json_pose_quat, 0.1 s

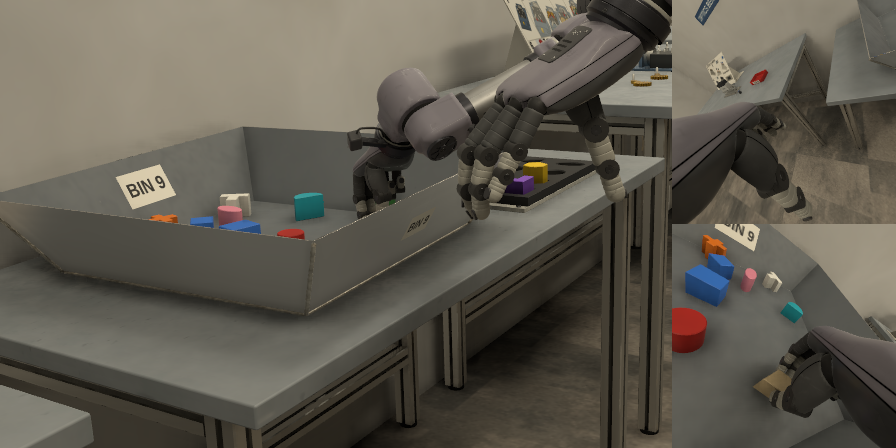R 549 -294 758, 0 0 -100, 29 -96 0, 21, tips 15 26 124, 22 63 125, 5 62 125, -11 40 63, -27 38 57. L 487 386 956, 0 0 -100, -100 0 0, 96, tips 15 12 123, 26 -105 124, 5 -106 125, -16 -106 122, -40 -102 103. Base. Camera 712 1146 1149, -7 -96 -26, -99 9 -6
{"right": {"position": [0.549, -0.294, 0.758], "rotation": [0.000, 0.989, 0.147, 0.001], "gripper": 0.021, "thumb": [0.015, 0.026, 0.124], "index": [0.022, 0.063, 0.125], "middle": [0.005, 0.062, 0.125], "ring": [-0.011, 0.040, 0.063], "little": [-0.027, 0.038, 0.057]}, "left": {"position": [0.487, 0.386, 0.956], "rotation": [0.000, -0.707, 0.707, 0.000], "gripper": 0.096, "thumb": [0.015, 0.012, 0.123], "index": [0.026, -0.105, 0.124], "middle": [0.005, -0.106, 0.125], "ring": [-0.016, -0.106, 0.122], "little": [-0.040, -0.102, 0.103]}, "base": [0.000, 0.000, 0.000]}

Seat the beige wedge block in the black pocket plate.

{"right": {"position": [0.549, -0.294, 0.761], "gripper": 0.007, "thumb": [0.017, 0.042, 0.121], "index": [0.021, 0.055, 0.123], "middle": [0.005, 0.054, 0.122], "ring": [-0.011, 0.040, 0.060], "little": [-0.027, 0.038, 0.055]}}
